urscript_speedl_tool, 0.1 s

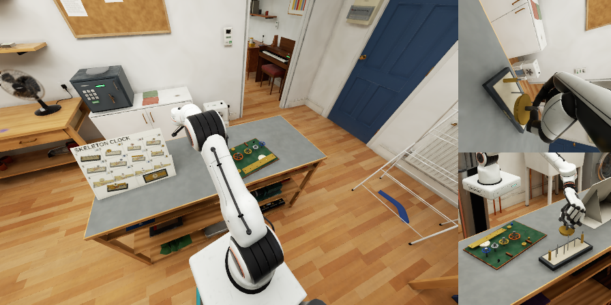R -173 651 855, 57 79 23, -39 1 92, 0, tips 24 51 154, 26 79 156, 9 64 89, -14 60 80, -31 60 73. Camera 783, 0 72 70, 100 0 0

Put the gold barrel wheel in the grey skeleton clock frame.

speedl(in_tool([0.022, 0.115, -0.026, -0.02, 0.01, -0.05]), a=5)
rq_move(255)
set_thumb([0.000, 0.000, 0.000])
set_index([0.000, 0.000, 0.000])
set_middle([0.000, 0.000, 0.000])
set_ring([0.000, 0.000, 0.000])
set_little([0.000, 0.000, 0.000])
